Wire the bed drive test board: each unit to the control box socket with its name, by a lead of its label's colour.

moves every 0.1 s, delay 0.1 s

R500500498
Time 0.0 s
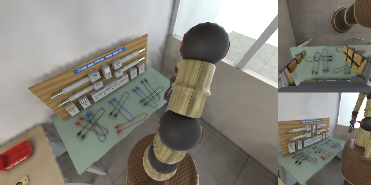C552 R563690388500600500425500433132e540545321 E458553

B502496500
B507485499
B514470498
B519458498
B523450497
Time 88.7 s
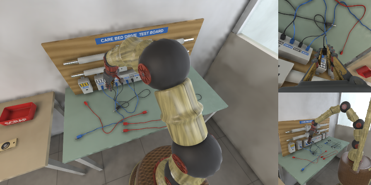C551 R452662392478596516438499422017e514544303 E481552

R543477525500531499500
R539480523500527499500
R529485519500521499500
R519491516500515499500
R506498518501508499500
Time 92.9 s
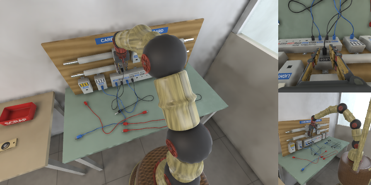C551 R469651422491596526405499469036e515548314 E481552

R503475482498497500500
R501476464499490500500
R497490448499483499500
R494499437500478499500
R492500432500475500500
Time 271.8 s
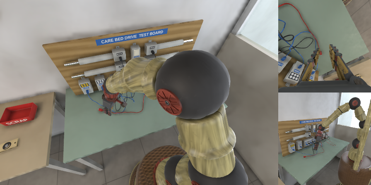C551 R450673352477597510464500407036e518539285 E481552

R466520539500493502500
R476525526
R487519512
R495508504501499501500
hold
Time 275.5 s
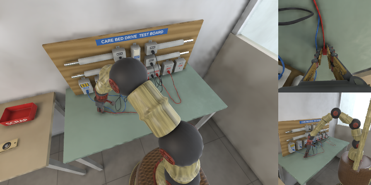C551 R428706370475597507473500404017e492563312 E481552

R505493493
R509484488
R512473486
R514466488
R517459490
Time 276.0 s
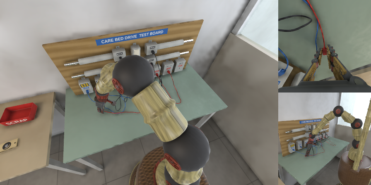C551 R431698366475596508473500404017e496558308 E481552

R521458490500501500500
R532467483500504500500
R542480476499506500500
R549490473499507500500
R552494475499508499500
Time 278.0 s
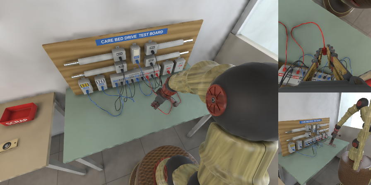C551 R530676363480596518431499428017e540537275 E481552

R553496527500509498500
R552496528501508499500
R552496528501508499500
R552496528500508499500
R552496528500509499500
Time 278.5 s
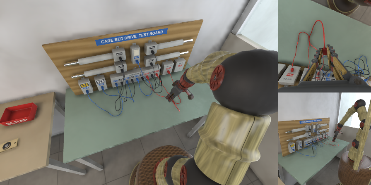C551 R556673376483596520421499438017e545539285 E481552

R551496530500509499500
R550497532501509499500
R548498535501508499500
R544501538501508499500
R540502542501508499500
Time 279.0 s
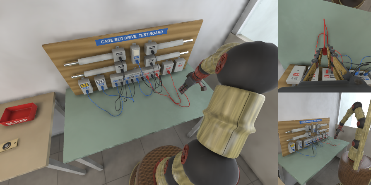C551 R581672392486596522413499450017e555543298 E481552

R536504545500508499500
R532505548501508499500
R529506550501507499500
R526507550501507499500
R523508551501506499500
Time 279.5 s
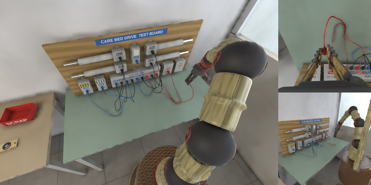C551 R598674415489597523408499462017e565553316 E481552

R516508552502505499500
R508509552502504500500
R498509552
R492510550501501499500
R489513545
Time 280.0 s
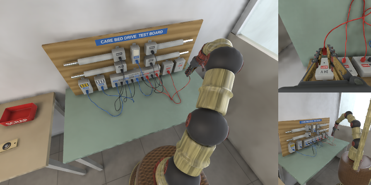C551 R603678442491597524405499468017e571568335 E481552

R489517539
R491520530
R492520521
R495513511
hold
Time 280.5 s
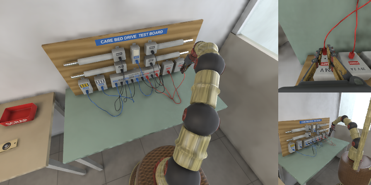C552 R599687458492597524405500468017e571583348 E481552

hold
hold
hold
hold
hold
hold
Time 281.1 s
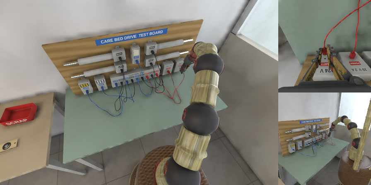C551 R599687458492597525405500468017e571585349 E481552

R498499498
hold
hold
hold
R498500505
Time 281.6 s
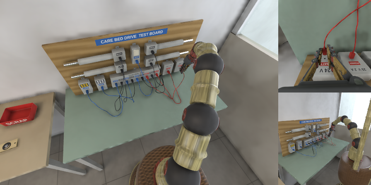C551 R599687458492597525405500468017e570584349 E481552

R495500510501500501500
R494501511
R495500509
R496499510
R496500511
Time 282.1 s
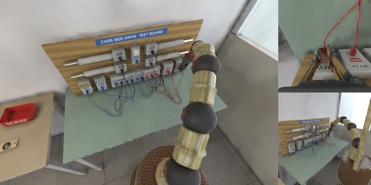C551 R597687463491596525405500469017e570588351 E481552

R494500513
R493500516
R493501515
R495500510
R497500505
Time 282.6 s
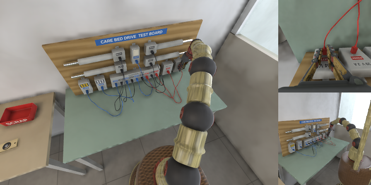C551 R596687467491597522405499468017e570593356 E481552

R498500500
R498500499
hold
hold
hold
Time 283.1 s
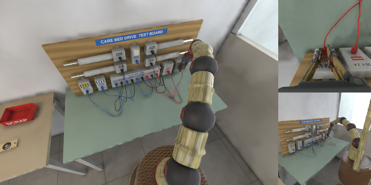C551 R597687465492597524405500469017e570591354 E481552

hold
R498500500502500501519
hold
hold
hold
hold
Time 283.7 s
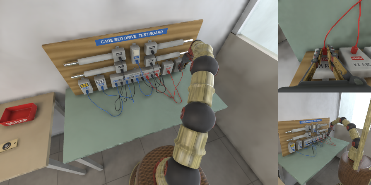C551 R596687465491596525405500469020e570590353 E481552

hold
R500499498
hold
hold
hold
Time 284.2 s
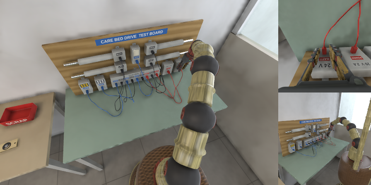C551 R596687465491596526405500469036e570590353 E481552

R501487493499500500500
R503473485
R506464473
R507467462
R508469456
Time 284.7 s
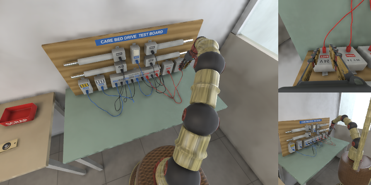C552 R598677458491596525405500469036e570582348 E481552

R509470455
R509471454
R509471454499500500500
R509471453
R509470454
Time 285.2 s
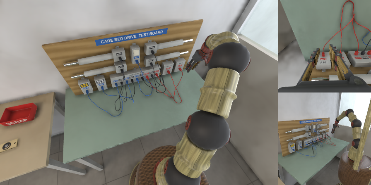C551 R603661435491596526405500469036e569561329 E481552

R508471453
R506472453499500500540
R503474451499500500540
R500475450499500500540
R497478449499500500540
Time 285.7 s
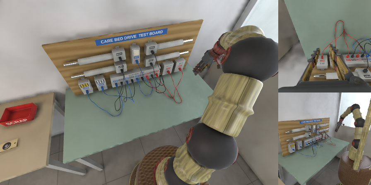C551 R606647412492596526405500469036e565547310 E481552

R493480449499500500540
R491482448499500500539
R490482449
R493483453
R496484461
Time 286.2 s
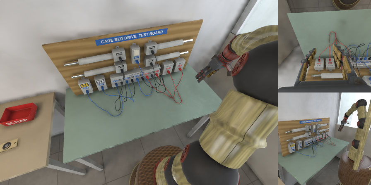C551 R602637387492596526405501469071e556537288 E481552

R498491476
R499497491
hold
hold
hold
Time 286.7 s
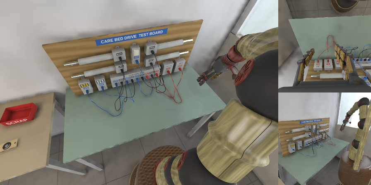C551 R602633379492596525405500469080e552534279 E481552

hold
hold
hold
hold
hold
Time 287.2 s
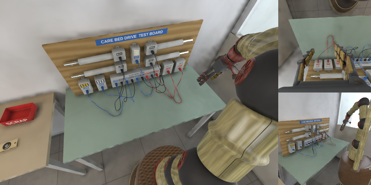C551 R602633379492596525405500469080e552534280 E481552

hold
hold
hold
hold
hold
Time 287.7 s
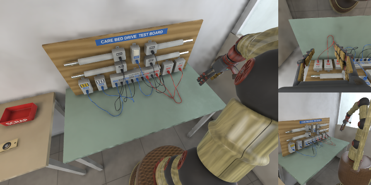C551 R602633379492596525405500469080e552534280 E481552

done
